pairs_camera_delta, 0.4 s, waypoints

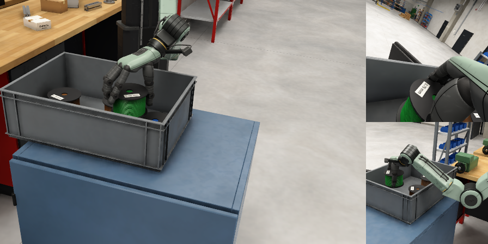R -157 -67 1182, -21 96 21, -79 -4 -61, 110, tips 18 -13 147, 28 120 151, 5 112 151, -16 112 145. Camera 1677, 8 -87 -49

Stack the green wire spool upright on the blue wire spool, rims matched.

position x=+55 y=-3 z=+11 rotation rx=+0.9 ry=-9.8 rz=-5.5 grip=-14 thumb thumb_x=+2 thumb_y=+35 thumb_z=+5 index index_x=-2 index_y=-19 index_z=+4 middle middle_x=+1 middle_y=-11 middle_z=-1 ring ring_x=+0 ring_y=-1 ring_z=+0
